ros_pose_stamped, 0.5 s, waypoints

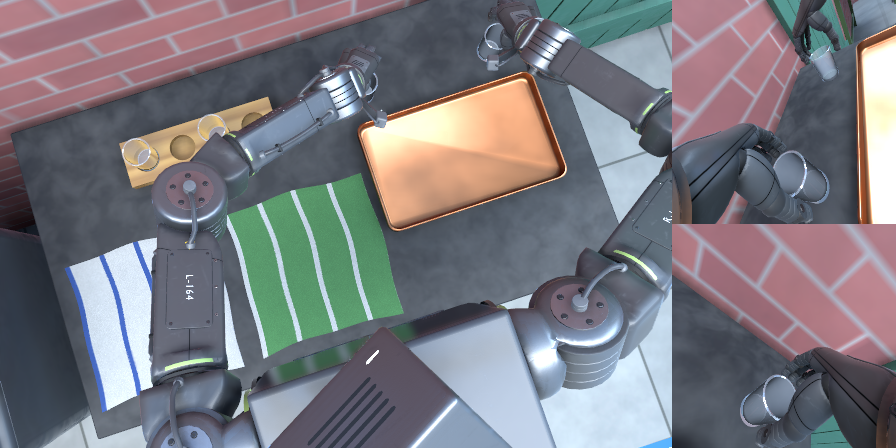R 537 -414 74, -1 0 -100, 99 -15 -1, 66, tips 12 0 104, 17 79 106, 4 79 105, -10 79 102, -23 79 90. L 535 -148 73, 0 0 -100, -73 68 0, 67, tips 13 0 105, 18 -79 106, 3 -79 105, -10 -79 102, -24 -80 90. Base. Camera 214 12 1125, 8 -3 -100, -31 -95 0
right_pose: {position: {x: 0.5371, y: -0.4139, z: 0.0739}, orientation: {x: -0.758, y: -0.652, z: 0.001, w: 0.003}}
right_gripper: {position: 0.0665}
right_thumb: {thumb_x: 0.0123, thumb_y: -0.0003, thumb_z: 0.1043}
right_index: {index_x: 0.0174, index_y: 0.0787, index_z: 0.1057}
right_middle: {middle_x: 0.0037, middle_y: 0.0787, middle_z: 0.1054}
right_ring: {ring_x: -0.0104, ring_y: 0.0787, ring_z: 0.1023}
right_little: {little_x: -0.0233, little_y: 0.0786, little_z: 0.0904}
left_pose: {position: {x: 0.5353, y: -0.1482, z: 0.0734}, orientation: {x: 0.401, y: -0.916, z: -0.001, w: 0.001}}
left_gripper: {position: 0.0666}
left_thumb: {thumb_x: 0.0126, thumb_y: 0.0003, thumb_z: 0.1046}
left_index: {index_x: 0.0179, index_y: -0.0789, index_z: 0.1058}
left_middle: {middle_x: 0.0035, middle_y: -0.0788, middle_z: 0.1055}
left_ring: {ring_x: -0.0104, ring_y: -0.0789, ring_z: 0.1022}
left_little: {little_x: -0.0236, little_y: -0.0799, little_z: 0.0899}
base: {forward: 0.0000, left: 0.0000, turn_left: 0.000}

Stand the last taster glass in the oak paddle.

right_pose: {position: {x: 0.5372, y: -0.4140, z: 0.0541}, orientation: {x: -0.758, y: -0.652, z: 0.000, w: 0.002}}
right_gripper: {position: 0.0667}
right_thumb: {thumb_x: 0.0124, thumb_y: -0.0005, thumb_z: 0.1042}
right_index: {index_x: 0.0174, index_y: 0.0791, index_z: 0.1057}
right_middle: {middle_x: 0.0037, middle_y: 0.0786, middle_z: 0.1054}
right_ring: {ring_x: -0.0104, ring_y: 0.0789, ring_z: 0.1023}
right_little: {little_x: -0.0235, little_y: 0.0798, little_z: 0.0899}
left_pose: {position: {x: 0.5350, y: -0.1486, z: 0.0538}, orientation: {x: 0.401, y: -0.916, z: 0.000, w: 0.000}}
left_gripper: {position: 0.0674}
left_thumb: {thumb_x: 0.0127, thumb_y: -0.0001, thumb_z: 0.1044}
left_middle: {middle_x: 0.0035, middle_y: -0.0789, middle_z: 0.1055}
left_ring: {ring_x: -0.0104, ring_y: -0.0791, ring_z: 0.1022}
left_little: {little_x: -0.0236, little_y: -0.0800, little_z: 0.0899}
base: {forward: 0.0009, left: 0.0003, turn_left: 0.000}
